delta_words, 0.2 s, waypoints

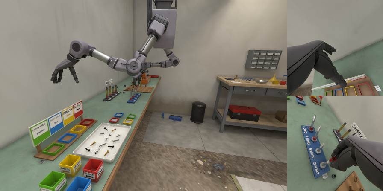R -67 351 1469, 0 100 0, -88 0 -47, 14, tips 15 30 125, 22 59 126, 5 59 126, -11 40 65, -27 38 58. L -459 181 813, 0 100 0, 100 0 -3, 96, tips 15 12 123, 26 -105 124, 5 -106 125, -16 -106 122, -40 -102 103. Base. Camera 464, 1 31 95, 100 -2 0

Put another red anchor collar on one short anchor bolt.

R down 10 tipnear 1 tipleft 1 close 3t500502500i500499500m500498499l500500499 L right 0
